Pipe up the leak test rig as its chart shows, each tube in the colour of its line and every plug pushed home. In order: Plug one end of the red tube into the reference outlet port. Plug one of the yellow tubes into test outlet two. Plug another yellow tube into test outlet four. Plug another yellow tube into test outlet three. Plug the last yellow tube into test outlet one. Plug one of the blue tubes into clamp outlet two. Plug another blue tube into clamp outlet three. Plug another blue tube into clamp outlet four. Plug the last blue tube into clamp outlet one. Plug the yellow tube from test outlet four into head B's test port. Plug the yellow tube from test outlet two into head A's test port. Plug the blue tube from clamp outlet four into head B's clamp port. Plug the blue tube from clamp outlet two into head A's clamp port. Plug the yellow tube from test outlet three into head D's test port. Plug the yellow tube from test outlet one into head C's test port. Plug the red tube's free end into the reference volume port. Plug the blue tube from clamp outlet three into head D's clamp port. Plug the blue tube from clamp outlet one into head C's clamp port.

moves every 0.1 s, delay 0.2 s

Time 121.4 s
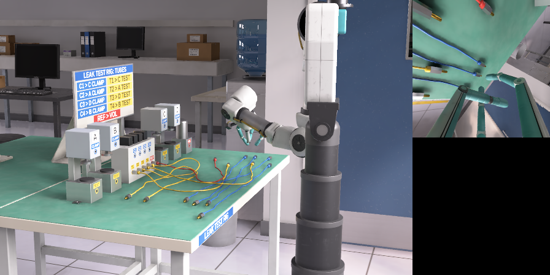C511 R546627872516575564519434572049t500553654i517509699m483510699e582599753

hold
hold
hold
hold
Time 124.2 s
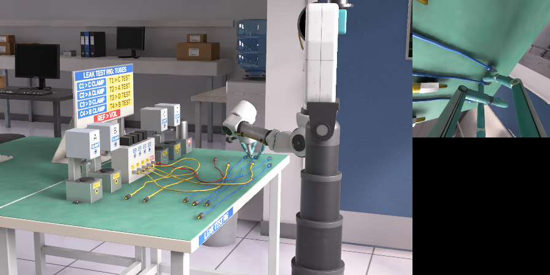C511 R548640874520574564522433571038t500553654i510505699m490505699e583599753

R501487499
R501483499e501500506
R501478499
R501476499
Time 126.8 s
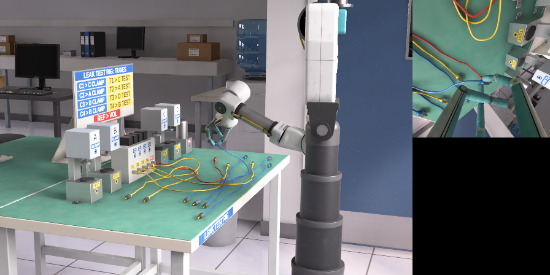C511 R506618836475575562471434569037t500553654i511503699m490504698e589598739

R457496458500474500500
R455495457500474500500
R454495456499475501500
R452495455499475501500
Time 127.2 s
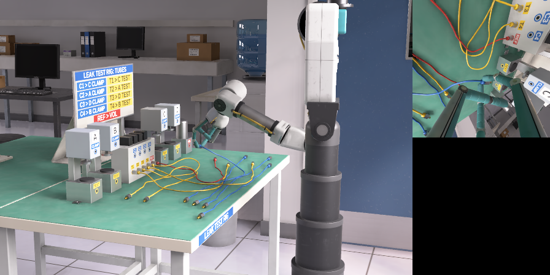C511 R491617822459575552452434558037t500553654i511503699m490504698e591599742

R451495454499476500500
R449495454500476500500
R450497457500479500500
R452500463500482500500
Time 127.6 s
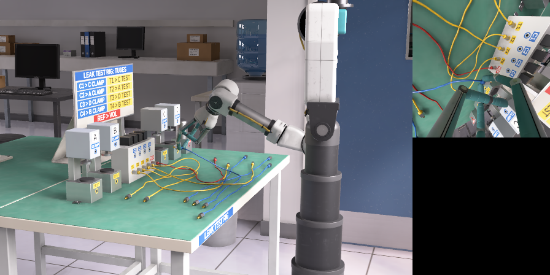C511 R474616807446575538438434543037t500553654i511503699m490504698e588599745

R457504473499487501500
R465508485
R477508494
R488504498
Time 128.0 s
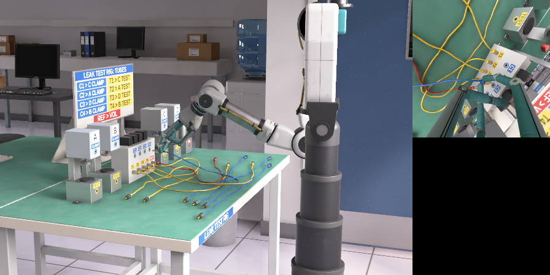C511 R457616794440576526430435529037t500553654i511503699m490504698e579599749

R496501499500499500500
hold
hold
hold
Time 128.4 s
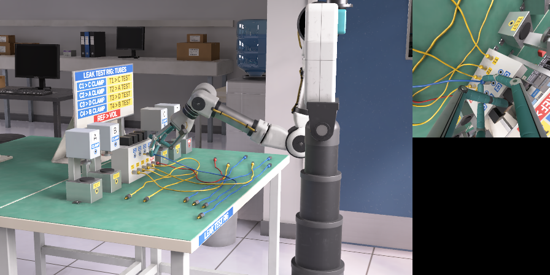C511 R451618792439576523429435527037t500553654i511503699m490504698e575598750

R496499502
R492499505
R491499505
R493499503
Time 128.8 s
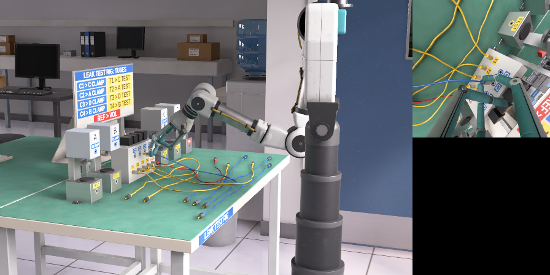C511 R450618793439576523429435527037t500553654i511503699m490504698e575598750

R495498501
R496498501
R496498501
R496498501
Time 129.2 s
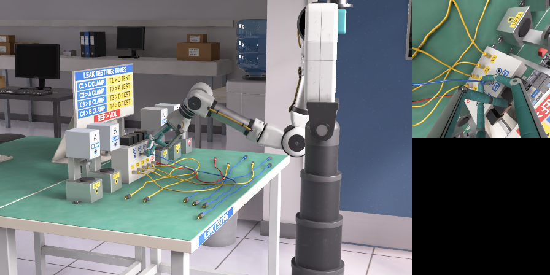C511 R448618794439576523429435527037t500553654i511503699m490504698e572598752

R496497500
R496497500
hold
R498498500
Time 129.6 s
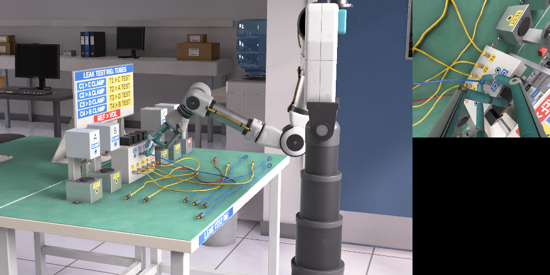C511 R446618794439576523429435527036t500553654i510501698m490502698e571597752

hold
hold
Ri484500497m516499497
Ri481504497m518502497
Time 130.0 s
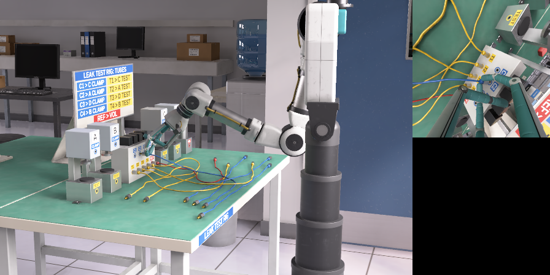C511 R446618795439576523429435527036t500553654i510500698m490501698e570597752

Ri480505496m520504496
Ri478503494m523502493
Ri477502492m523502492
Rm523502492
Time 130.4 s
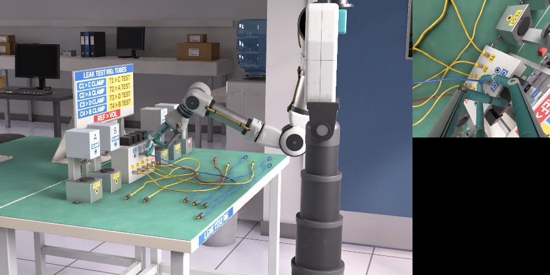C511 R446618795439576523429435527035t500553654i509500699m490502699e571597752

hold
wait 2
R498497499
R497496499
R495495499
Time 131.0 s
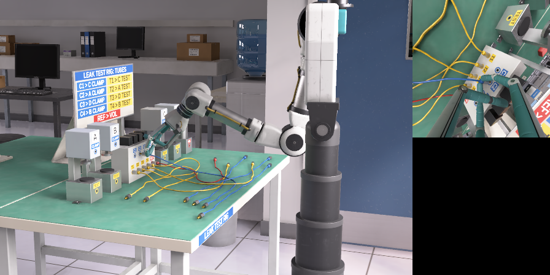C511 R446618795439576523429435527035t500553654i509500699m491501699e570597752

R493495500
R492496501
R490496501i490501497m511499497
R489496502i484502495m519499494
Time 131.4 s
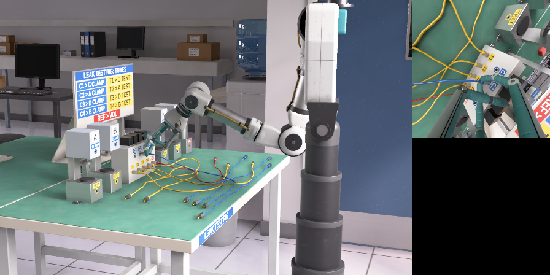C511 R446618795439576523429435527034t500553654i508499698m491501699e570597752

R489496502i479503493m523502493
R490496503i478503493m523502492
R490496503i477503492m523502492
Ri478503492
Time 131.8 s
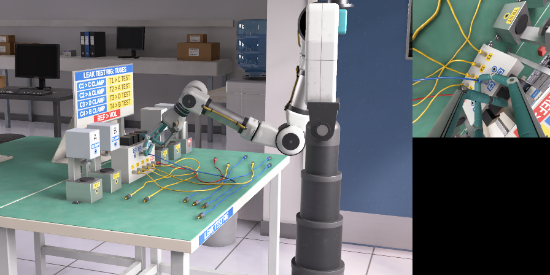C511 R444617795440576523429435527036t500553654i508494697m491495697e567597753

hold
R495498501
hold
hold
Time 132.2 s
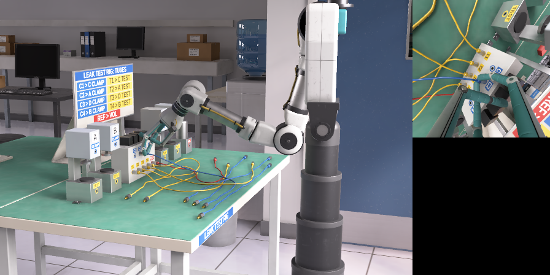C511 R442617796440576523429435527038t500553654i508492695m491492696e566596754

R500498499
R502499498
R504499497
R505500497
hold
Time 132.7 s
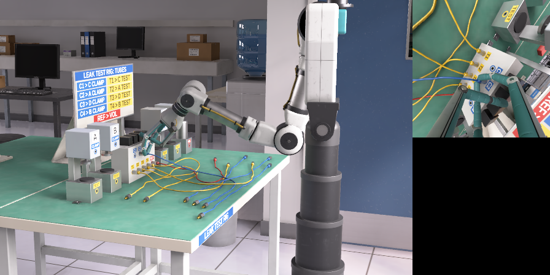C511 R442617796439576523429435527037t500553654i508493696m491493696e566596753

R503499498
hold
hold
hold
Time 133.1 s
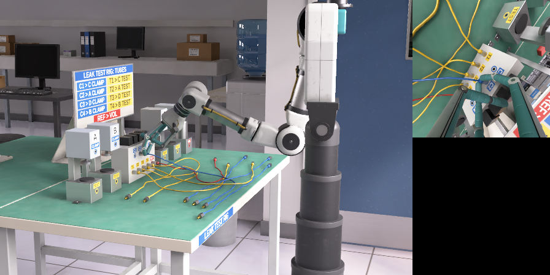C511 R443617795439576523429435527035t500553654i509497697m491497697e568597753

Ri508504498m492504498
Ri507504498m493504498
Ri507503498m493504498
Ri510507501m489507501
Ri504507503m495507503
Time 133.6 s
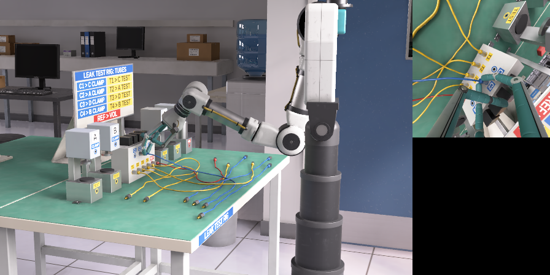C511 R444617795439576523429435527040t500553654i513501695m487501696e568597753

Ri501506504m499506503
Ri497503503m504503502
Rm503501501
hold
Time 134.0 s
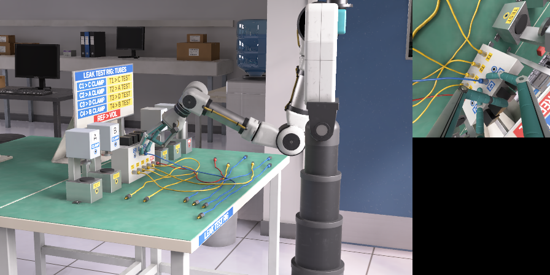C511 R444617795439576523429435527052t500553654i520508698m479509698e568597753

Rm501500501
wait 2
R509490494
R518483488
R528478475500495500500i500501500
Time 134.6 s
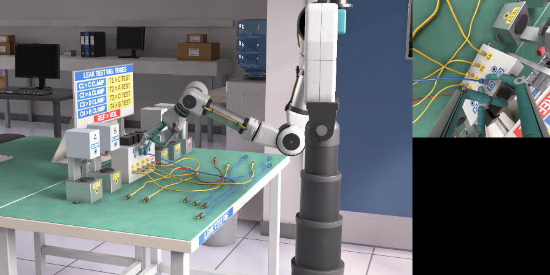C511 R444617795439576523429435527049t500553654i518509699m483510700e568597753

R535480463500489500500
R536486456500482500500e539505502
R534492453500479500500e541504507
R530497454500477500500e539503512
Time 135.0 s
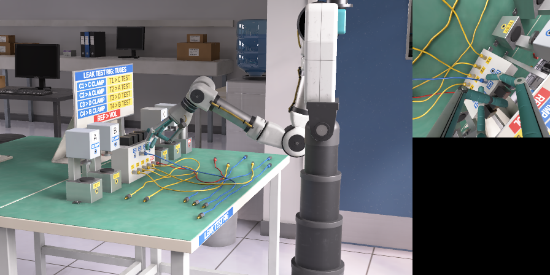C511 R451612789438576520428435523049t500553654i518510699m483510700e574598750

R527499455500476500500e535502513
R525500457500475501500
R524499458500475501500
R523500460500475500500
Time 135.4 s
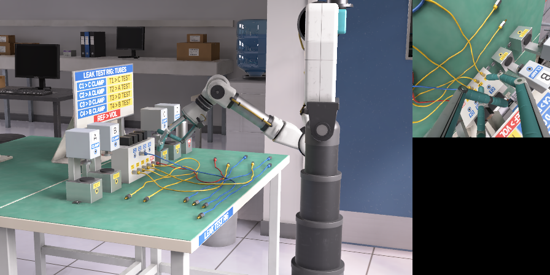C511 R461610773435575505425434505049t500553654i518510699m483510700e587599753

R523500461499476500500
R522500462499476500500
R522500462499476500500
R521500461500475500500
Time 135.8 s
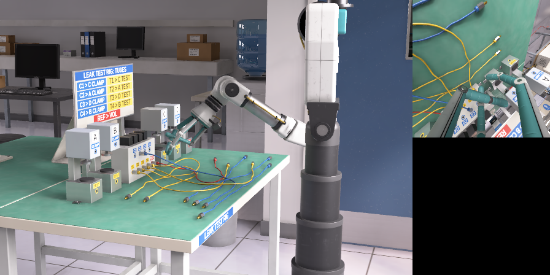C511 R469611758435575487427434484049t500553654i518510699m483510700e596599759

R521500461500475500500
R521501461500476500500
R522501461499476500500e506496518
R522504460499476500500
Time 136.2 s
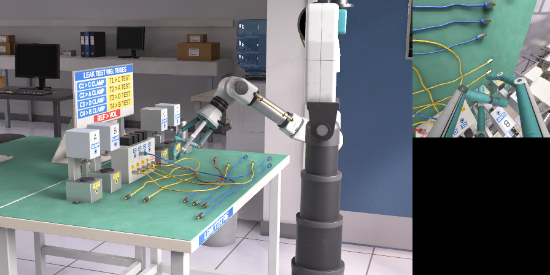C511 R476611745441575470434434465049t500553654i518510699m483510700e600597766

R522509459499475500500
R520518460499475500500
R519528463500476500500
R515537470500478500500e502497513
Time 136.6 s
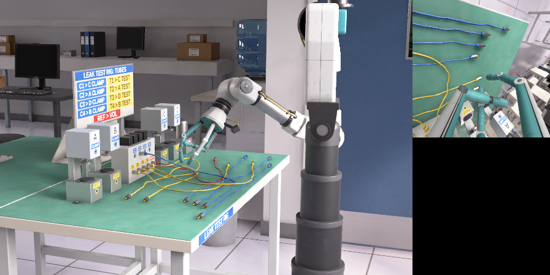C511 R484613731452575455446434448049t500553654i518510699m483510700e602596771

R512541477500481500500
R508538485499487500500
R505531490
R503520495500497500500
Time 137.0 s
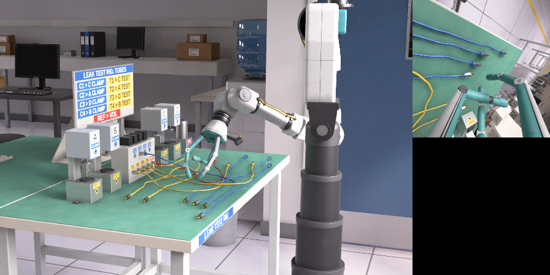C511 R490623720465575444461434436049t500553654i518510699m483510700e602595776

hold
hold
hold
hold
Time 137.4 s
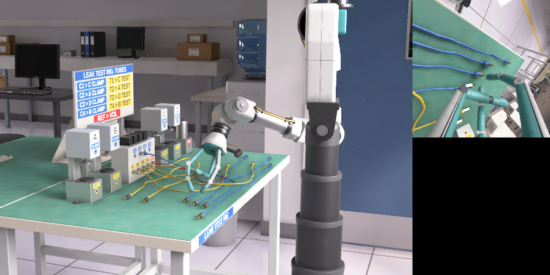C511 R491632718469574441465433434049t500553654i518510699m483510700e602595777

R501510499500499500500
R501520499
R501525500500498500500
R501521500e504500499
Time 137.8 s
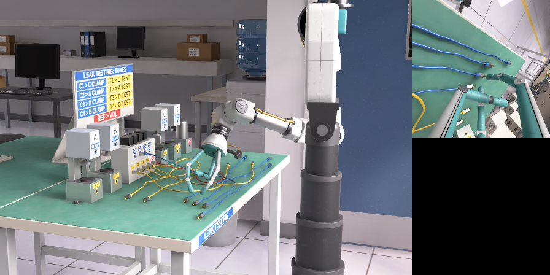C511 R491633718469575441465433434049t500553654i518510699m483510700e603595777

R501513500
R501506499
hold
hold
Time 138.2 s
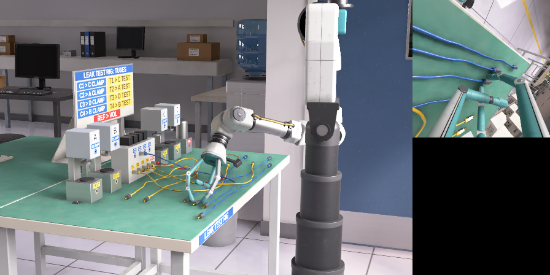C511 R492640718470574440466433434049t500553654i518510699m483510700e603595777

hold
Ri495497501m506497501
Ri492495499m509495498
Ri491495498m510494497
Ri489494496m509493496
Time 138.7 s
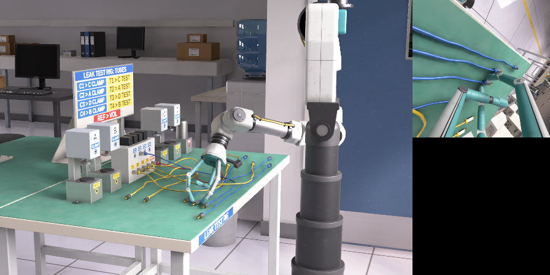C511 R492640718470574440466433434046t500553654i515509700m485509701e603595776

Ri489494496
R501500499500500500500i489494496m507496498
Ri491495497
Ri492497497
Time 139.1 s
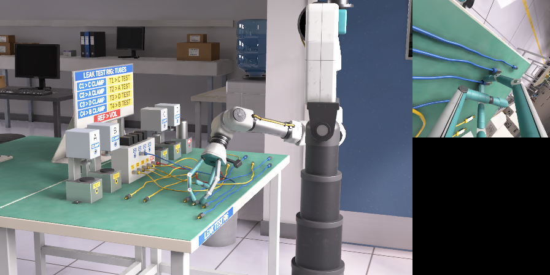C511 R492640718470574440467433434038t500553654i510505698m489506699e603595776

hold
R500501500500500500500
hold
Ri493498498m508496498
hold
R501500499
hold
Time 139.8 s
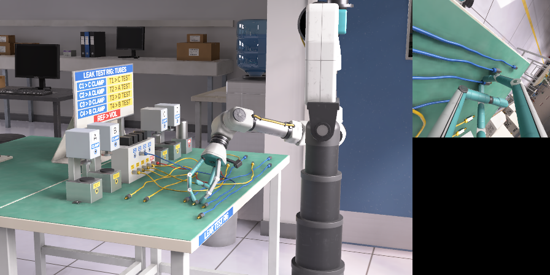C511 R492640718469574440467433434038t500553654i510505698m490506699e604595776

R501499499
R501497499
R501495499
R500491499
R500486499
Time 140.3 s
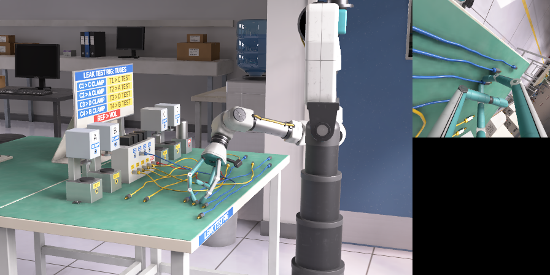C511 R492640718470574440467433434037t500553654i510504698m489504699e604595776

R500481499
R500476499
R500478499
hold
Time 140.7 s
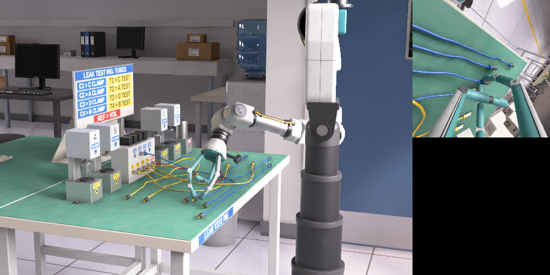C511 R492635718470574440466433434037t500553654i510504698m489503699e603594777

R501493498
hold
hold
R501499499
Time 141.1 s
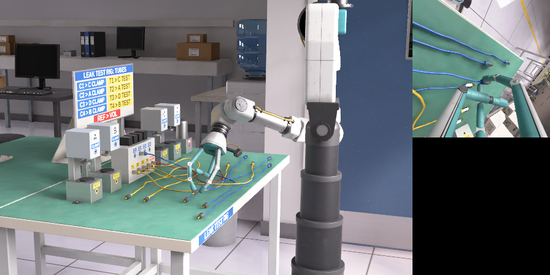C511 R491631718470574440466433434037t500553654i510504698m489503699e602594778

R500497500
R499486505500504500500e503500498
R496472512500508500500e503500497
R494460521500515500500e505500495
R491454529500519500500e504501495
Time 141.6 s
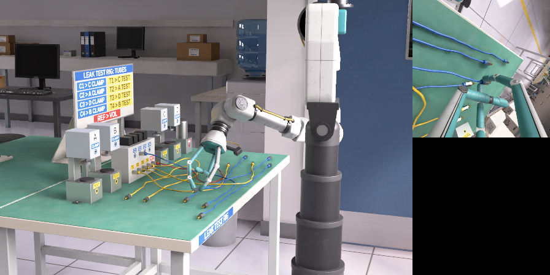C511 R491629719468574441465433435037t500553654i510504698m489503699e602594778

R488459537500523500500
R485467542500524500500
R484479545500525500500
R484487545500525500500
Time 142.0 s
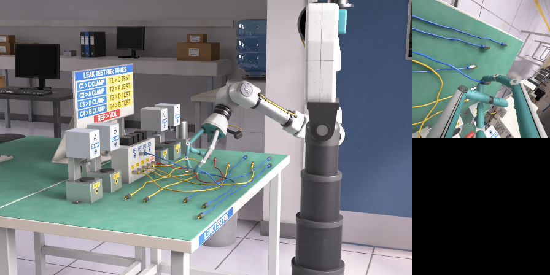C511 R487615729457574449452433444037t500553654i510504698m489503699e603595776

R484494545501525500500e504503483
R484497544501525500500e502504480
R484499543501525500500
R484499543500525500500
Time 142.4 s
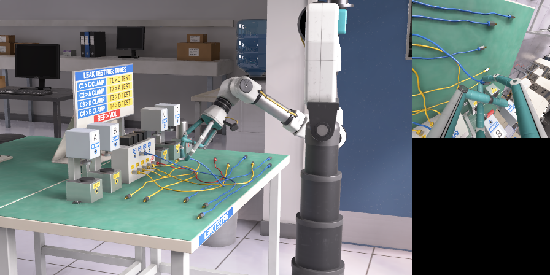C511 R480611745444574463438433460037t500553654i510504698m489503699e604595773

R483499543500525501500
R483499543501526501500
R483499543501526500500
R482499543501525500500
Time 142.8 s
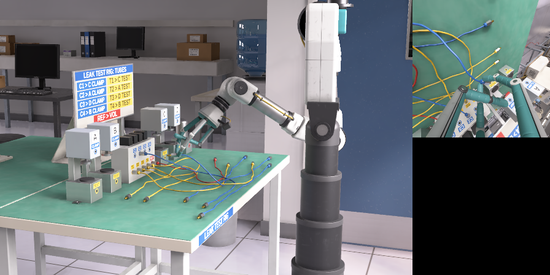C511 R474611761436574479429433479037t500553654i510504698m489503699e603597766

R481498545501525500500
R480499547501525500500
R479499550500525500500
R478501552501525500500
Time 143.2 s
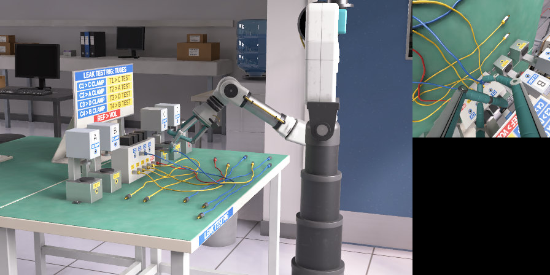C511 R468611778433574499426433499037t500553654i510504698m489503699e597598760

R477508548501523500500
R477515540501519500500
R478517527501513501500
R481516517
